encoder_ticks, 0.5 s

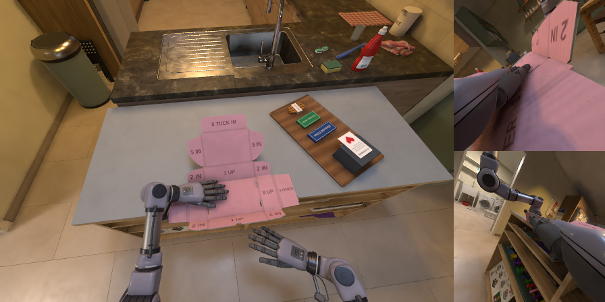R joints -31 26 123 90 -58 -67, 257 -140 800, 7 57 -82, 44 72 54, 29, tips 55 104 74, 30 143 97, 5 153 102, -20 144 98, -44 121 87. L joints 8 0 96 57 -89 -76, 457 91 791, 10 -35 -93, -11 93 -36, 31, tips 55 -104 75, 30 -145 95, 5 -155 100, -20 -145 97, -44 -119 89. Torso joints 451. Base. Head 0 58. Camera 230 0 1550, 53 0 -85, 0 -100 0
1690,2341,3444,3075,1385,1282,29,55,104,74,30,143,97,5,153,102,-20,144,98,-44,121,87,2142,2050,3143,2699,1031,1184,31,55,-104,75,30,-145,95,5,-155,100,-20,-145,97,-44,-119,89,451,0,0,2048,2048,2708

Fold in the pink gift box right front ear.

1784,2530,3398,3180,1294,1527,30,55,104,74,30,143,97,5,154,101,-20,145,97,-44,124,84,2141,2040,3135,2655,1010,1181,16,56,-103,75,30,-137,104,5,-148,108,-19,-142,101,-42,-114,94,450,0,0,2048,2048,2708
